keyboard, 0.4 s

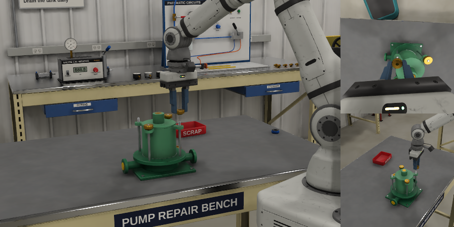R 22 333 1487, 0 100 1, -88 1 -48, 28. Camera 544, -1 23 97, 100 2 0

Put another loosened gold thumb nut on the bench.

> d49 f5 w23 e43 x10
